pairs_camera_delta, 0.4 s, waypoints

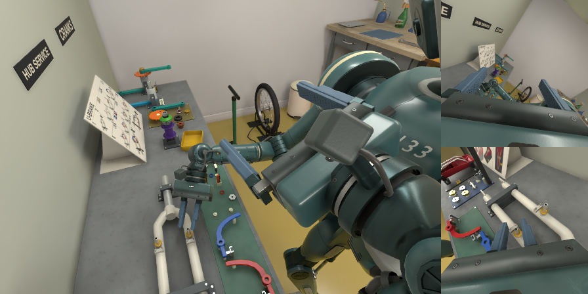R -95 222 676, -15 96 -21, -97 -11 21, 27. L 59 -33 288, -43 -50 75, 80 -60 6, 110. Base. Camera 1518, -5 -77 -63

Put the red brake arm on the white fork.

R: position x=+63 y=-3 z=-53 rotation rx=-0.1 ry=-3.1 rz=-2.6 grip=+9 | L: position x=+0 y=+0 z=+0 | base forward=+0 left=+0 turn_left=+0.0
